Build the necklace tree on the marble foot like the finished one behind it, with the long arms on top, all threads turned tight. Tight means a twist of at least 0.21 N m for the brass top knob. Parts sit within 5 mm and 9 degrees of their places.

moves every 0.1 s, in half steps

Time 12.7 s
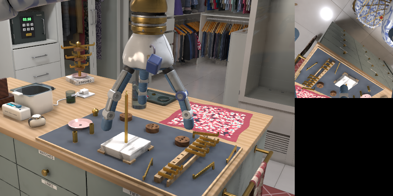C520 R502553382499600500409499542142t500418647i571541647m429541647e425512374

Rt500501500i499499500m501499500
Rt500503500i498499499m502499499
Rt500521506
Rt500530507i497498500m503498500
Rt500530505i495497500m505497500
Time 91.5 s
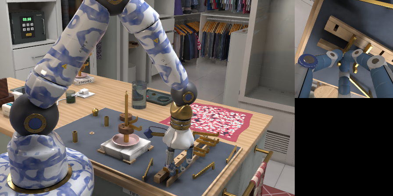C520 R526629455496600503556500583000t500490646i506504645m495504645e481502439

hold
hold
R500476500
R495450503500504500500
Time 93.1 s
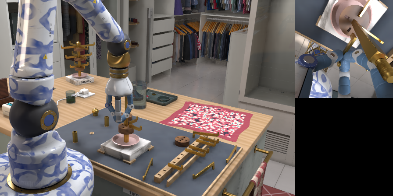C520 R481602487500600502584501446000t500490646i506504645m495504645e444489434

R489516507501510502500
hold
R500500500
hold
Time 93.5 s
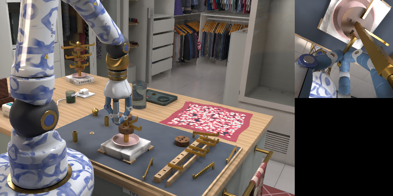C520 R481604488499600503583502444000t500490646i506504645m495504645e444489435

hold
hold
R502500501502500501500
R501504502506498500500
R501508502506498500500
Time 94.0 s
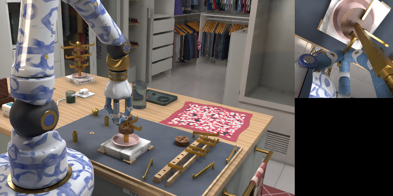C520 R481604488499600505583503444000t500490646i506504645m495504645e444489435

R502510501504500501500
R500510500
R500510500
R500512500
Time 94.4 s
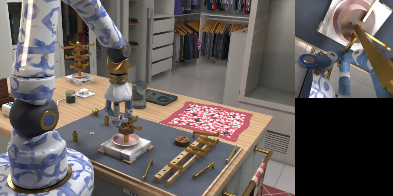C520 R481606488499600506583505444000t500490646i505504645m495504645e445489436

R500498500
hold
hold
hold
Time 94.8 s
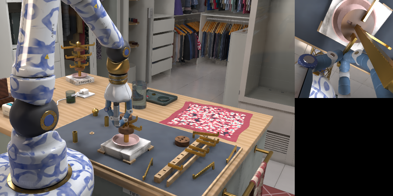C520 R481606488499600506583505444000t500490646i505504645m495504645e445489436

hold
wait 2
R502496499498496501500
R502492499498494501500
R502498501498496501500
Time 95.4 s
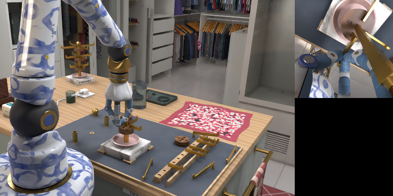C520 R481605488498600505584505447000t500490646i505504645m495504645e445489436

R500506500
R500510500
R500510500
R500510500
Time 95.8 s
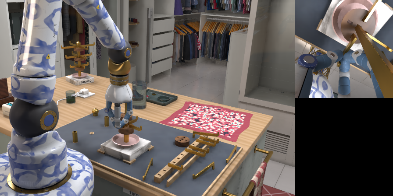C520 R481607488498600505585504447000t500490646i505504645m495504645e446489438

R500512500
R500510500
R500508500
R500506500
